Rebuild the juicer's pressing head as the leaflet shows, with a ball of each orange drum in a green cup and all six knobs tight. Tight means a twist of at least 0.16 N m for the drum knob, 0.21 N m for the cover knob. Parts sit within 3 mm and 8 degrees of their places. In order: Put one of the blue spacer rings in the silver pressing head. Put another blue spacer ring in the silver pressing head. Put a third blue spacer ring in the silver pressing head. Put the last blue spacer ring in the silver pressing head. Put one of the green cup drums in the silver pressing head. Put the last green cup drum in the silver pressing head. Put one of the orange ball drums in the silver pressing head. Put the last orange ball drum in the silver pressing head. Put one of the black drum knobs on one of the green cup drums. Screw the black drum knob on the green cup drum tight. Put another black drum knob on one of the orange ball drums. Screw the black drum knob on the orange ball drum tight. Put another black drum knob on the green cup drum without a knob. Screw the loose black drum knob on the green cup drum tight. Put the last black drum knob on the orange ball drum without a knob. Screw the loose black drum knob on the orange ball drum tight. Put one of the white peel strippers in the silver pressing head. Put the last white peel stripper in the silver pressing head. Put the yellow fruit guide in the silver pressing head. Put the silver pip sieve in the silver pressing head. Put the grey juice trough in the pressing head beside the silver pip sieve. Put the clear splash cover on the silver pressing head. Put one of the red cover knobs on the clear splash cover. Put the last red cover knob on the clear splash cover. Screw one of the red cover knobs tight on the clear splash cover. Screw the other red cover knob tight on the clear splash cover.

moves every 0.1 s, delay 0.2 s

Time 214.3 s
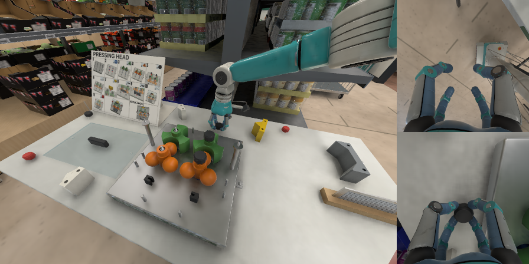C542 R523590362500600500409500458029t500480623i521500623m500522623r479500622e571506318 L384553227500600500538500592054t500534623i533500623m500466623r467500623e366465165 E475542

R499493499500496500500
R498487498500491500500e503491505
R495481496500485500500
R491478493500480500500
R485476488500476500500
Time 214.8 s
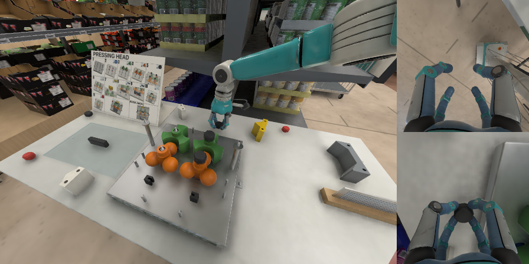C542 R522588362500600500412500453029t500480623i521500623m500522623r479500622e572504319 L384553227500600500538500592054t500534623i533500623m500466623r467500623e366465165 E475542

R480476484499473500500
R476478481499469500500
R472479479500467500500
R469479476500465500500
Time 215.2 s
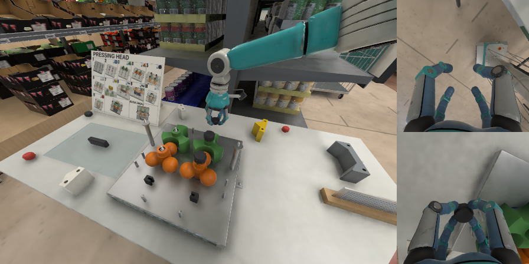C542 R516579358500600500433500426029t500480623i521500623m500522623r479500622e573499321 L384553227500600500538500592054t500534623i533500623m500466623r467500623e366465165 E475542

R466478476500463501500
R465477476500462501500
R465477477500462500500e475487504
R465479479500464500500e472487503
